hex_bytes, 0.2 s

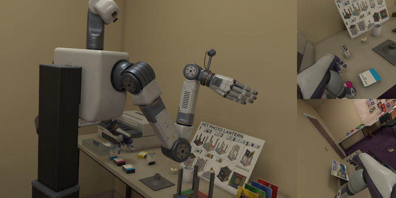R 388 108 1063, 93 36 10, 11 0 -99, 96, tips 15 -12 123, 21 106 124, 4 106 125, -13 107 122, -28 104 102. L -91 542 1522, 16 94 -29, -87 0 -49, 44, tips 15 -6 124, 15 -87 126, 6 -43 74, -10 -40 66, -21 -39 59. Base. Camera 632, 1 15 99, 100 -7 0

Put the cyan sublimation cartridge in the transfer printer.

8008008008008008000008008008008008008008008008008008008008008008008D98488E17F08D380F89D800800800800800800800800800800800800800800800800800800
